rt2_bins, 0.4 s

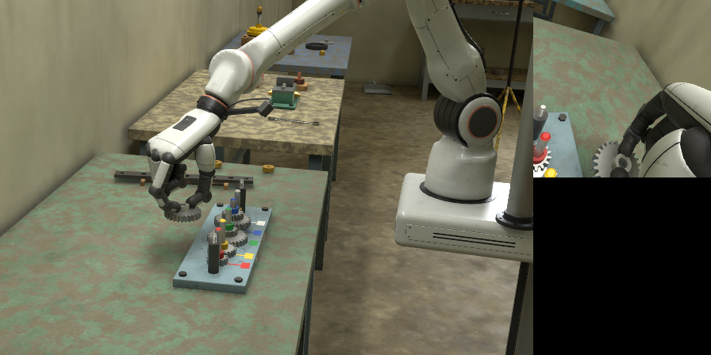R 580 417 91, -1 9 -100, 60 80 6, 5, tips 25 46 154, 27 83 156, 9 62 90, -14 59 81, -31 59 73. Base. Camera 144 1722 628, 19 -93 -32, -97 -22 5

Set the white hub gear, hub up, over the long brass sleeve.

0 102 62 142 127 128 112 255 128 128 128 128 128 128 128 129 127 128 129 127 127 129 127 128 128 128
